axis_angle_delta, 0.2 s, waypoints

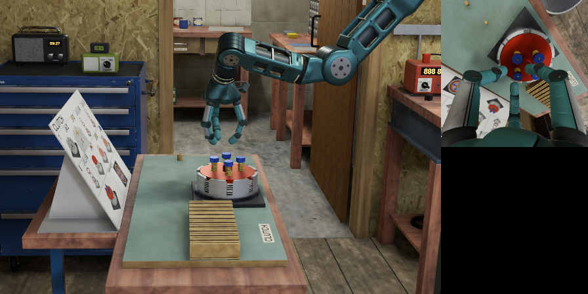R 578 52 165, 1 2 -100, -32 95 2, 35, tips 0 -24 152, 26 15 153, -21 12 153. Base. Camera 556 1655 597, 1 -96 -27, -100 -2 2

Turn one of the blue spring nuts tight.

position: 0.5 0.9 0.3; rotation: 0.01 0.00 1.00 21.4; gripper: 3.1; thumb: 0.0 0.0 0.0; index: -0.6 -0.3 -0.1; middle: 0.0 0.0 0.0
base: 0.0 0.0 0.0
